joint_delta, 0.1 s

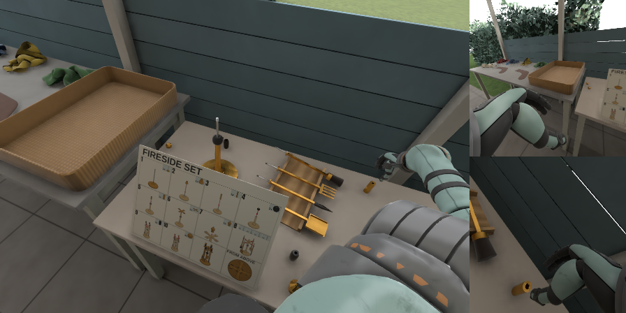R joints -27 50 42 66 75 -54 12, 138 -787 113, 0 0 -100, 62 -78 -1, 42, tips 12 12 104, 17 66 105, 4 67 105. L joints 14 77 -6 97 132 -65 24, 458 358 322, -11 -64 -76, -99 17 0, 46, tips 13 -10 105, 18 -68 105, 3 -69 105. Torso joints 290. Base. Head -39 44. Camera 95 -52 702, 51 -46 -73, -63 -78 5

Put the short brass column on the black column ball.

R510490494483491519484499t500500500i500500500m500500500 L500500500500500500500501t500500500i500501500m500500500 B500500500
